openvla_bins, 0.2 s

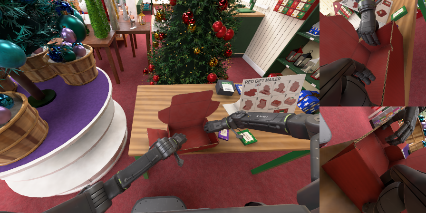R 298 153 735, -6 37 93, -99 12 -11, 5, tips 11 25 105, 18 43 105, 4 43 105, -11 43 103, -24 43 93. L 112 213 652, 9 57 81, -68 64 -37, 48, tips 13 -11 105, 17 -71 105, 3 -72 105, -10 -72 102, -23 -74 92. Base. Head -3 49. Camera 689, 0 -66 -75

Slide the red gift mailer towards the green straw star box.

128 128 128 128 127 127 1 129 128 128 128 128 128 128 128 128 128 128 128 128 128 128 129 130 127 128 127 127 197 128 129 128 128 128 128 128 128 128 128 128 128 128 128 128 128 128 128 128 128
